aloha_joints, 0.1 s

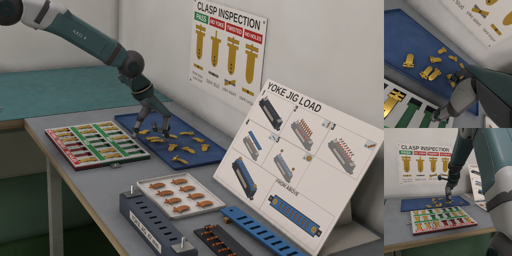R joints 76 32 91 33 0, 216 -576 43, -5 20 -98, 23 -95 -21, 56, tips 15 -2 124, 15 96 126, 6 44 74. Torso joints 475. Base. Camera -1359 -509 672, 93 -11 -35, -10 -99 6
[1.331, 0.550, 1.585, 0.571, -0.001, 0.59, 0.015, -0.002, 0.124, 0.015, 0.096, 0.126, 0.006, 0.044, 0.074, 0.475, 0.000, 0.000, 0.000]

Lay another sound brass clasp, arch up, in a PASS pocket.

[1.330, 0.555, 1.586, 0.565, 0.000, 0.58, 0.015, -0.001, 0.124, 0.015, 0.096, 0.126, 0.006, 0.044, 0.074, 0.475, 0.000, 0.000, 0.000]
